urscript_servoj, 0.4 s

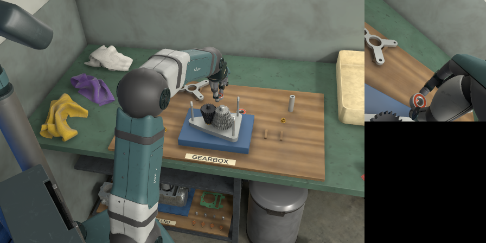R joints -32 16 103 24 0, 540 317 139, 2 1 -100, 85 53 2, 13, tips 15 27 124, 15 65 126, 7 44 64. Torso joints 479. Base. Camera -69 -478 930, 37 64 -67, 83 -55 -7
servoj([-0.5570, 0.2724, 1.7897, 0.4138, 0.0029])
rq_move(221)
set_thumb([0.015, 0.027, 0.124])
set_index([0.015, 0.065, 0.126])
set_middle([0.007, 0.044, 0.064])
set_torso([0.479])
set_base([0.000, 0.000, 0.0000])

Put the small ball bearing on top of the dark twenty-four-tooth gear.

servoj([-0.5893, 0.1172, 1.9370, 0.4332, 0.0065])
rq_move(255)
set_thumb([0.015, 0.033, 0.123])
set_index([0.016, 0.059, 0.124])
set_base([0.000, 0.000, -0.0003])
